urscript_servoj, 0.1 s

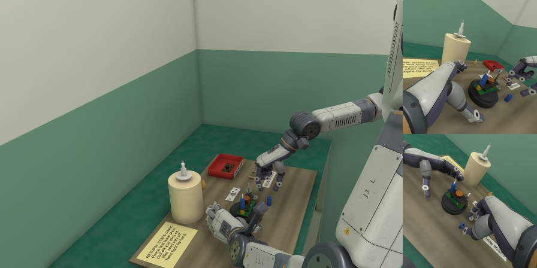R joints -5 35 -34 111 18 -48 28, 400 -139 75, -5 17 -98, 95 31 1, 16, tips 15 25 124, 15 69 126, 7 43 74, -10 41 66, -22 39 59. L joints 16 27 -62 72 2 17 87, 456 -2 49, -1 -87 -50, -97 13 -20, 96, tips 15 24 116, 21 -118 116, 5 -119 118, -12 -119 114, -28 -115 94. Torso joints 868. Base. Camera 181 748 696, 40 -81 -43, -91 -42 -6
servoj([-0.0796, 0.6194, -0.5974, 1.9389, 0.3185, -0.8349, 0.4941]) # right
rq_move(213) # right
set_thumb([0.015, 0.025, 0.124]) # right
set_index([0.015, 0.069, 0.126]) # right
set_middle([0.007, 0.043, 0.074]) # right
set_ring([-0.010, 0.041, 0.066]) # right
set_little([-0.022, 0.039, 0.059]) # right
servoj([0.2781, 0.4785, -1.0850, 1.2533, 0.0423, 0.2905, 1.5239]) # left
rq_move(0) # left
set_thumb([0.015, 0.024, 0.116]) # left
set_index([0.021, -0.118, 0.116]) # left
set_middle([0.005, -0.119, 0.118]) # left
set_ring([-0.012, -0.119, 0.114]) # left
set_little([-0.028, -0.115, 0.094]) # left
set_torso([0.868])
set_base([0.000, 0.000, 0.0000])

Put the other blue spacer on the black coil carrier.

servoj([-0.0817, 0.6056, -0.6069, 1.8864, 0.3119, -0.7915, 0.4823]) # right
rq_move(212) # right
set_index([0.015, 0.069, 0.125]) # right
set_ring([-0.010, 0.041, 0.065]) # right
set_little([-0.021, 0.040, 0.059]) # right
set_little([-0.028, -0.116, 0.094]) # left
set_base([0.000, 0.000, -0.0003])
